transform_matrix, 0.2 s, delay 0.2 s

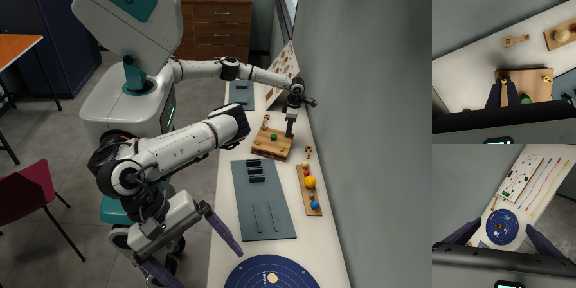R 310 -465 403, 56 -15 -82, -78 -42 -46, 128. L 602 394 57, 1 1 -100, -22 -98 -1, 14. Base. Camera 351 -745 986, -6 74 -67, 100 8 -1
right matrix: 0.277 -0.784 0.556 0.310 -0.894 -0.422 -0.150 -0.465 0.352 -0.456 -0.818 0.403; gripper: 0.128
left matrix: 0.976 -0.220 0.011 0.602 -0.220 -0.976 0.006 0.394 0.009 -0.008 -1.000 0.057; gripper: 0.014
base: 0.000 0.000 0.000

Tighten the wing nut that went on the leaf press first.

right matrix: 0.277 -0.785 0.555 0.312 -0.894 -0.422 -0.151 -0.464 0.352 -0.454 -0.818 0.403
left matrix: 0.976 -0.219 0.011 0.602 -0.219 -0.976 0.006 0.393 0.009 -0.008 -1.000 0.057; gripper: 0.040
